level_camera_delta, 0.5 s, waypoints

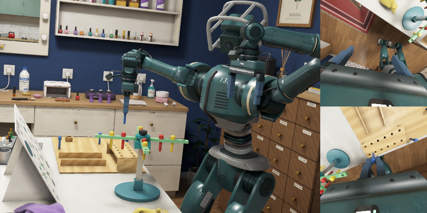R -113 346 1794, -1 100 0, -10 0 100, 15. L 284 185 1353, 0 100 0, -54 0 84, 110. Base. Camera 603, 2 17 98, 100 -10 0

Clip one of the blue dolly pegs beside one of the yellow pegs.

R565463363499496500485 L500500500500500500500
